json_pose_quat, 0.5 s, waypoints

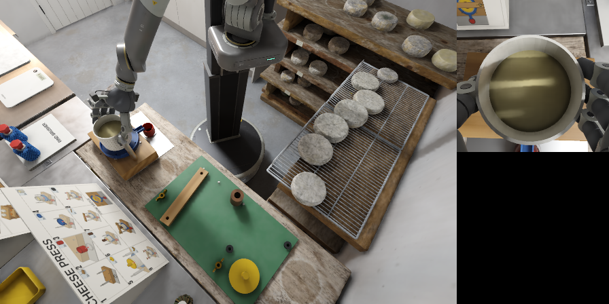R 252 -563 151, 26 -54 -80, -90 -44 0, 103, tips 0 -67 176, 30 55 178, 0 60 178, -30 55 178. Base. Camera 827 -331 856, -44 19 -88, 31 95 5
{"arm": {"position": [0.252, -0.563, 0.151], "rotation": [0.169, 0.804, -0.502, 0.270], "gripper": 0.103, "thumb": [0.000, -0.067, 0.176], "index": [0.030, 0.055, 0.178], "middle": [0.000, 0.060, 0.178], "ring": [-0.030, 0.055, 0.178]}, "base": [0.000, 0.000, 0.000]}

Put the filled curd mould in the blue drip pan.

{"arm": {"position": [0.250, -0.560, 0.139], "gripper": 0.089, "thumb": [0.000, -0.042, 0.175], "index": [0.030, 0.041, 0.177], "middle": [0.000, 0.043, 0.177], "ring": [-0.030, 0.042, 0.177]}}
